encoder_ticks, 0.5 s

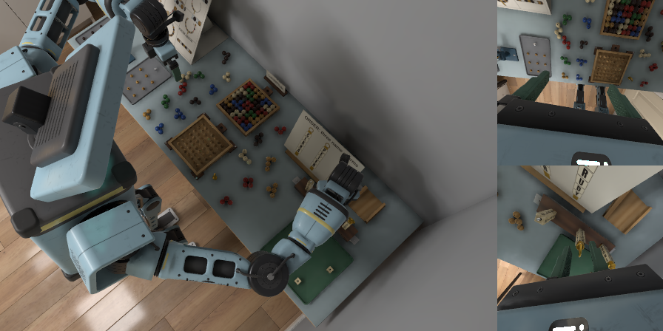R joints 81 47 -64 69 72 -92 -36, 562 -407 139, 0 0 -100, 81 -58 0, 33. L joints 106 47 -79 122 98 -100 75, 382 193 292, 0 0 -100, 0 -100 0, 110. Torso joints 488. Base. Camera 215 -527 1310, 17 29 -94, 82 -57 -3
2972,2581,1324,2835,2868,997,1636,33,3259,2587,1150,3433,3160,911,2904,110,488,0,0,2048

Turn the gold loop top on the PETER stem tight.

3003,2588,1270,2831,2901,1018,873,33,3261,2587,1152,3434,3161,910,2905,110,487,0,0,2048
